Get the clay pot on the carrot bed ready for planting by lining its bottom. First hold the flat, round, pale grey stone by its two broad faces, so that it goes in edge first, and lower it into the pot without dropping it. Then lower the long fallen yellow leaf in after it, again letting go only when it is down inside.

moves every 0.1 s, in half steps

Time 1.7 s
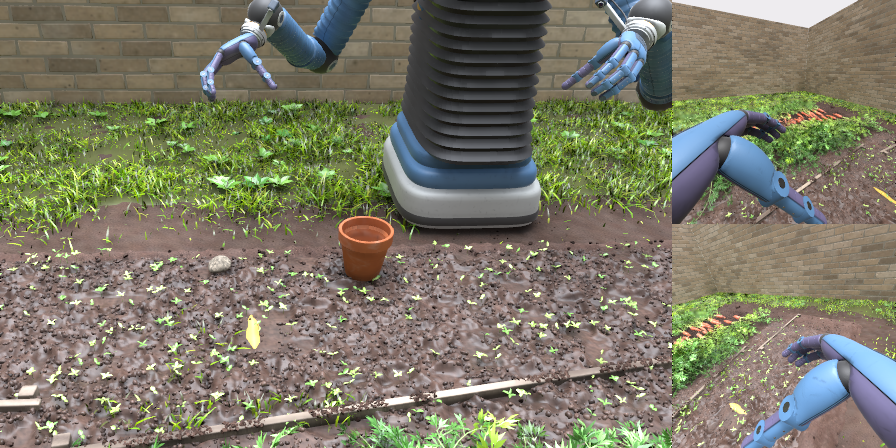C527 R448599604525565429405504470116t515473639i523611642m506611642r489611637e489612758 L614577544426565483500525597116t515527639i523389642m506389642r489389637e715610664

R501496502 L501496502
R501504502e515518490 L501508502e527492494
R501522504e538548477 L501528502e563486482
R501542504503500501500e547572470 L502548503503500501500e577496474
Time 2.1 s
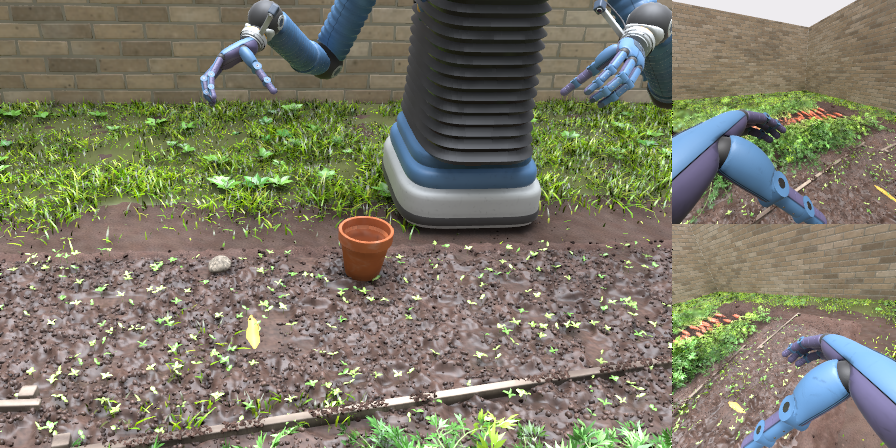C527 R448603604525566429405504470116t515473639i523611642m506611642r489611637e493617756 L614582545426565484500525597116t515527639i523389642m506389642r489388637e721608662

R501550502e545578467 L502554503e569508473
R500546500e539574469 L501548502e556512472
R500538500e533568473 L500536500e544514473
R502524499497500499500e522564471 L502520499e536516471
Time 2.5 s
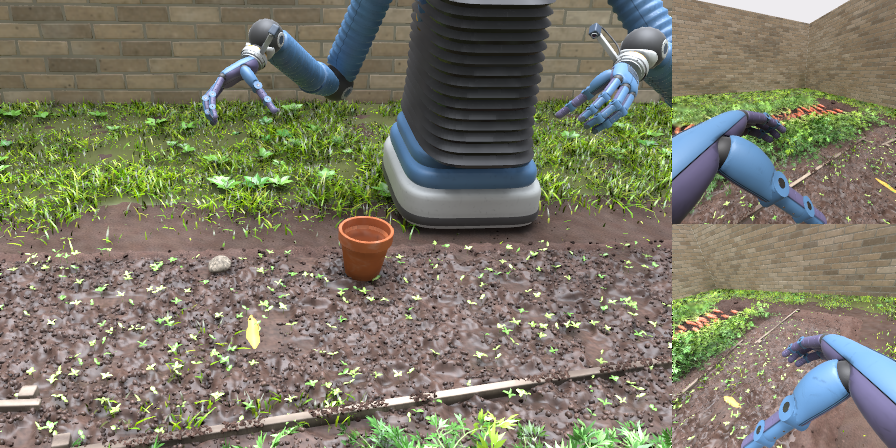C527 R447613604525566430405504470116t515473639i523611642m506611642r489611637e501632750 L613593545426565484500524597116t515527639i523389642m506389642r489388637e733610657

R501506497e514554470 L502498499497500499500e530508469
R501494497e508530476 L500486500e519496478
R502490499498500501500 Le509492492
R501494502
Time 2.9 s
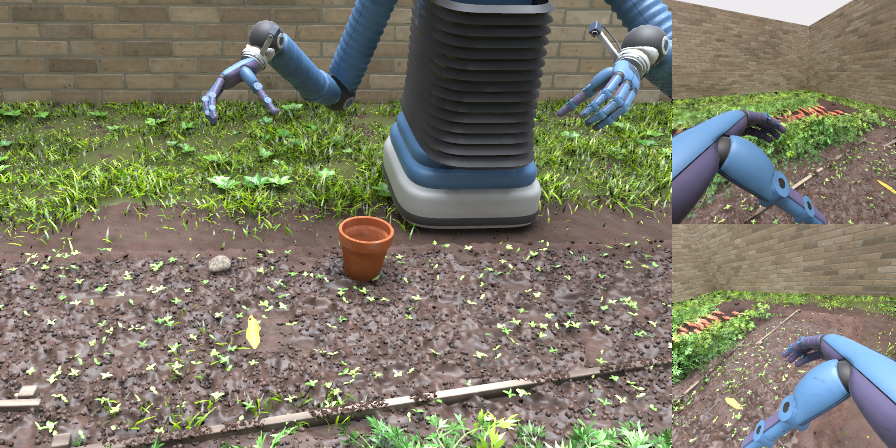C527 R448613603525565429405504469116t515473639i523611642m506611642r489611637e503639745 L614591544426565483500525597116t515527639i523389642m506389642r489388637e738610652

L501506502
hold
hold
Rr500497500 L501498502
Rr499476498
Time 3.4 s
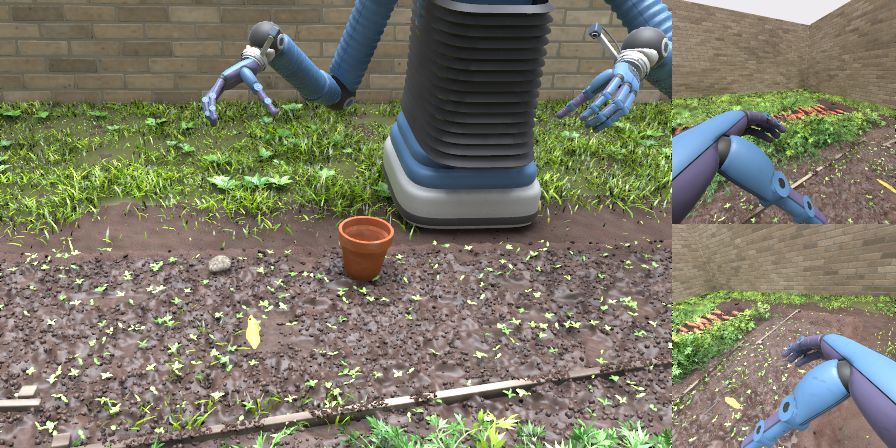C527 R448613604525566429405504469116t515473639i523611642m506611642r489609637e503639746 L614592544426565483500525597116t515527639i523389642m506389642r489388637e738611652

Rr500435479
Ri501500500r501428449
Rr502450442
Rr502484461
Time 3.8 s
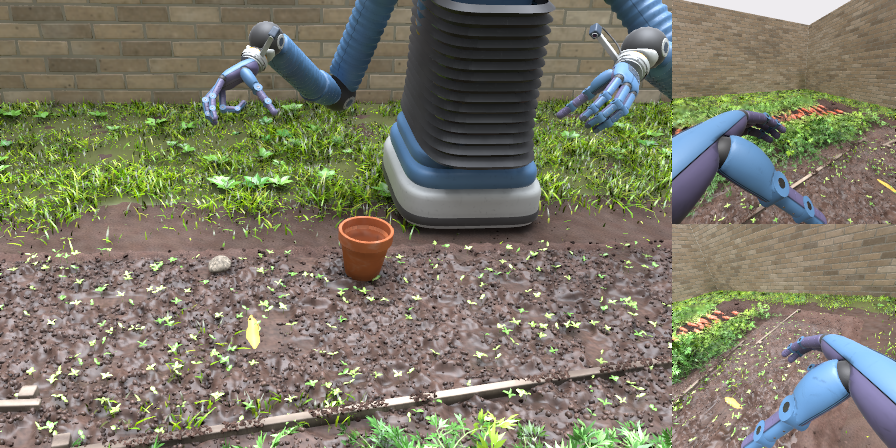C527 R448613604525566429405504469116t515473639i524611642m506611642r490531583e503639746 L614592544426565484500525597116t515527639i523389642m506389642r489388637e738611652

hold
Rr501500492
R500498500t500502501i500498500m500498500r500500494
R495504496503500501500t500505502i500495500m500494500
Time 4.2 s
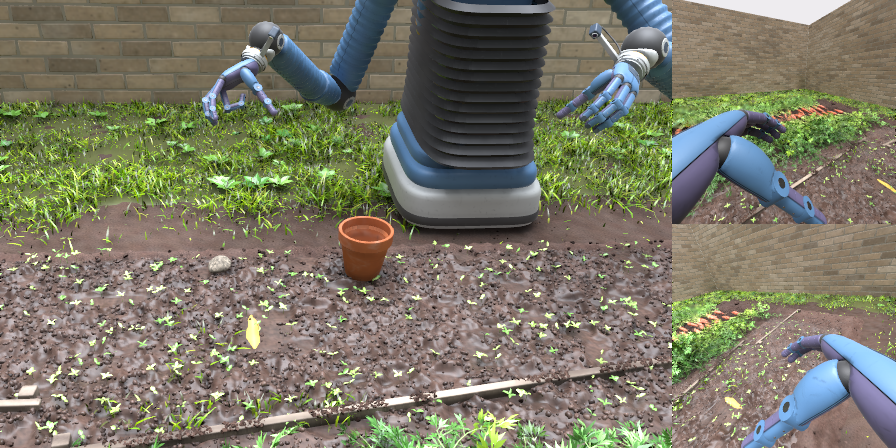C527 R447614603525566429405504469116t515474639i524609642m506610642r491531571e503639746 L614592544426565484500525597116t515527639i523389642m506389642r489388637e738611652

R491512489509500499500t500508502i500492500m500491500
R481524481515498498500t500510502i500490500m500490500
R474536474517498496500t500510501i500489500m500490500
R470544472521498496500t500508503i500489500m500490500
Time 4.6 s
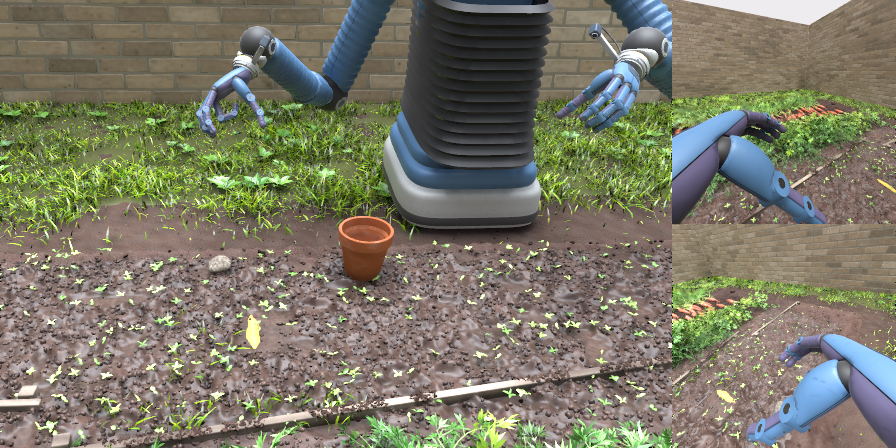C527 R443621599528572437405509469096t515486642i524596642m506597642r491531571e497638741 L614592544426565483500525597116t515527639i523389642m506389642r489388637e738611652

R472546471524498497500t500510500i500489500m500489500
R472544471522498498500t500509500i500490500m500489500
R473546472522498498500t500508499i500490500m500489500
R473548472524498497500t500506500i500495500m500495500
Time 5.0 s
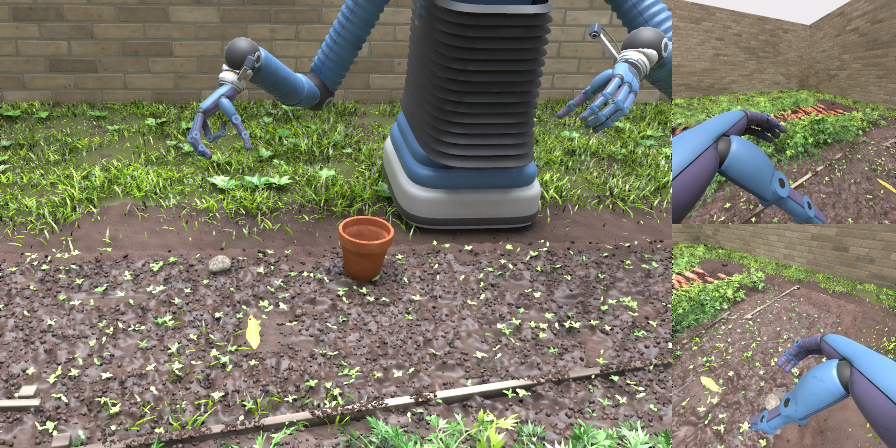C527 R437632594531581450406517470075t515493645i524583642m506583642r491531571e486636734 L614592544426565484500525597116t515527639i523389642m506389642r489388637e738611652

R473548472524498497500i500496500m500496500
R474550474522498498500t500507499
R477552475522498498500t500499500i500497500m500497500
R477552475524498497500t500508502i499493499m500494499r500501497
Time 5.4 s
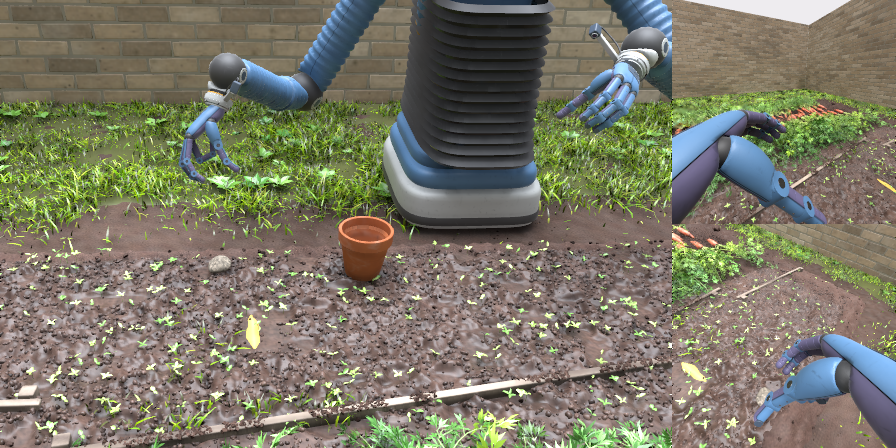C527 R432645589534588466407525472066t515499643i524580642m506580642r491531570e477633725 L614592544426565484500525597116t515527639i523389642m506389642r489388637e738611653

R478552476525498498500t500502501i500499500m500499500r500501500
R479554478523498499500t500509501i500498499m500498499r500501499
R479554478522498498500t500498499i500504501m500504501r500500502
R482554479522498498500i500503500e468482454
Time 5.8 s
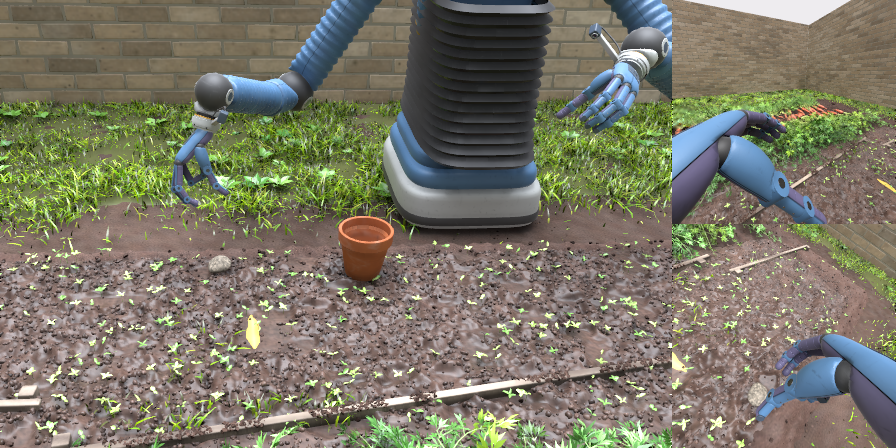C527 R427658584536591482408531475060t515505644i523579642m506579642r491532570e470630716 L614592544426565484500525597116t515527639i523389642m506389642r489388637e738611653

R483556480522498498500
R483556480522498498500
R484558482522498498500
R485554484522498498500
